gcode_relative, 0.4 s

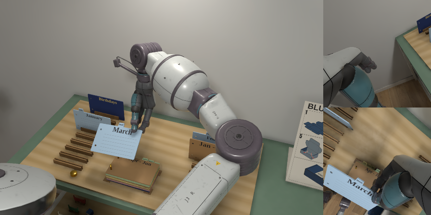R 672 -138 211, -81 7 -58, 56 -19 -80, 0, tips 21 50 153, 33 68 155, 9 68 154. L 631 493 243, 0 0 -100, -100 0 0, 119, tips 21 13 152, 30 -130 154, 6 -130 154. Base. Camera -190 -407 985, 78 16 -61, 21 -98 1

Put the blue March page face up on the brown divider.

T1 G91 G1 X8.4 Y-29.9 Z-32.4 A0.6 B16.5 C-1.6 S0.1
